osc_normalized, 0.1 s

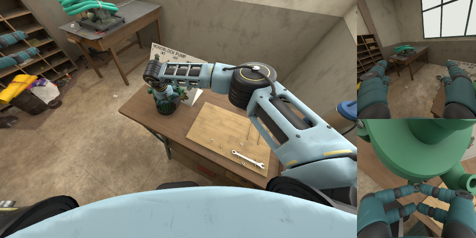R 552 19 191, 26 -16 -95, 26 -94 23, 7, tips 19 -11 108, 19 12 110, -19 7 107, -19 -8 107. L 477 426 527, 100 4 -7, 3 -99 -14, 112, tips 19 66 131, 19 -66 131, -19 -66 131, -19 66 131. Base. Camera 123 -3 674, 53 -4 -84, -8 -100 0

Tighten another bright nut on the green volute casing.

[0.001, 0.001, 0.004, -0.004, 0.000, 0.047, 1.00, 0.000, 0.000, 0.000, 0.000, 0.000, 0.000, 0.000, 0.000, 0.000, 0.000, 0.000, 0.000, 0.000, 0.000, 0.000, 0.000, 0.000, 0.000, -1.00, 0.000, 0.000, 0.000, 0.000, 0.000, 0.000, 0.000, 0.000, 0.000, 0.000, 0.000, 0.000, 0.000, 0.000, 0.000]
